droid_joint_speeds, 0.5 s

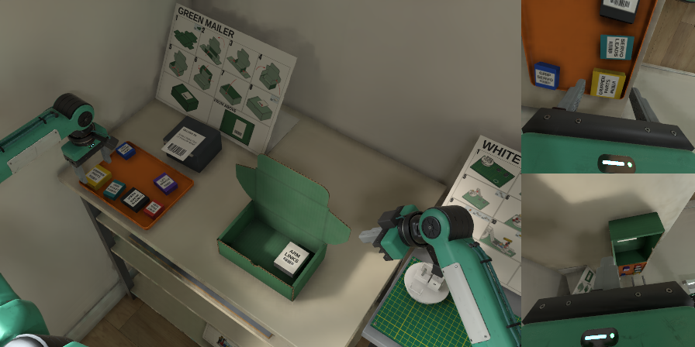R joints 84 30 -71 84 107 -75 -39, 665 -37 970, -1 63 -78, -100 0 0, 0. L joints 112 84 -114 85 92 -89 92, 498 667 858, -2 1 -100, -100 -2 2, 74. Torso joints 509. Base. Camera 81 -187 1896, 50 37 -78, 59 -81 0

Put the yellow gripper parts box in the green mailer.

[0.00, 0.00, 0.00, 0.00, 0.00, 0.00, 0.00, 1.00, 0.02, -0.06, -0.19, -0.05, 0.04, 0.17, -0.01, 0.32, 0.000, 0.000, 0.000, 0.000]
